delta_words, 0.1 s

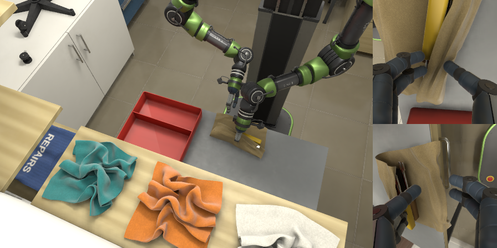R 121 1133 703, -15 87 -47, 36 49 79, 40, tips 0 -29 145, 12 28 146, -12 28 147. L 150 1124 558, -4 100 3, -38 1 -92, 25, tips 0 21 144, 12 -23 146, -12 -18 145. Base. Camera 1183, -7 88 48, 100 8 0

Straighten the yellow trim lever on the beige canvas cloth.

R right 0t500500500i500499499m500500500 L left 1 down 2 near 3 tipaway 0 close 16t500495499i500507499m500503500 B500500500
